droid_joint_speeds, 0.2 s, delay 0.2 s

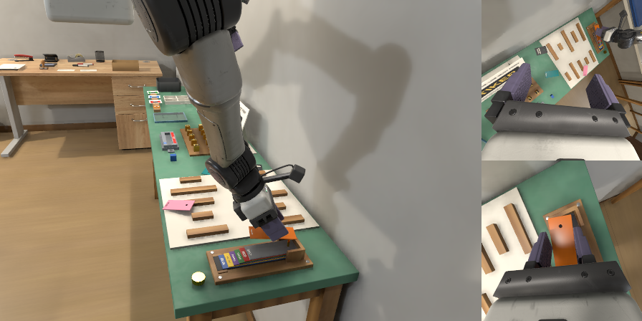R joints 51 73 -118 106 -14 -41 -59, 341 -468 57, 57 -14 -81, -23 -97 0, 39. L joints 39 33 -50 141 51 -83 -136, 362 35 372, 29 -61 -74, -67 -68 30, 94. Torso joints 530. Base. Camera 84 -975 465, 29 86 -42, 95 -29 6

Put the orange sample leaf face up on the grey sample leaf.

[-0.02, 0.03, 0.03, -0.07, -0.16, 0.16, 0.01, 0.69, 0.00, 0.00, 0.00, 0.00, 0.00, 0.00, 0.00, 0.00, 0.000, 0.000, 0.000, 0.00]
